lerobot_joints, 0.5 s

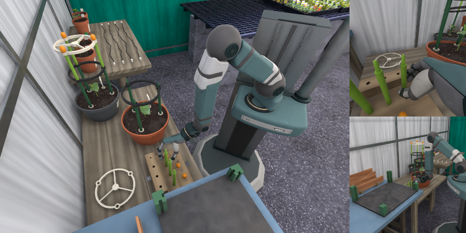R joints 46 46 137 -55 54, 412 -313 77, 64 4 -77, 6 -100 0, 29, tips 15 25 124, 24 69 125, 6 69 125. Torso joints 511. Base. Camera 756 -117 813, -61 -28 -74, -42 91 1
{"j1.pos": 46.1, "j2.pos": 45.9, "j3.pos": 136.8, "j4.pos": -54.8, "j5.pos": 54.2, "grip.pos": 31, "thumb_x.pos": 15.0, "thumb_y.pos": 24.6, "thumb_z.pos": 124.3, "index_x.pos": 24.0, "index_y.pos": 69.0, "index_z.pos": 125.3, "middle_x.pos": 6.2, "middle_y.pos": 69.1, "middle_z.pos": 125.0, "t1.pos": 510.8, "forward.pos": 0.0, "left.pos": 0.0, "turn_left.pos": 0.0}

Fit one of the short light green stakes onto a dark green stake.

{"j1.pos": 46.0, "j2.pos": 45.9, "j3.pos": 136.9, "j4.pos": -54.8, "j5.pos": 54.3, "grip.pos": 13, "thumb_x.pos": 15.2, "thumb_y.pos": 33.4, "thumb_z.pos": 124.3, "index_x.pos": 24.0, "index_y.pos": 58.9, "index_z.pos": 125.3, "middle_x.pos": 6.1, "middle_y.pos": 61.0, "middle_z.pos": 125.0, "t1.pos": 510.8, "forward.pos": 0.0, "left.pos": 0.0, "turn_left.pos": 0.0}
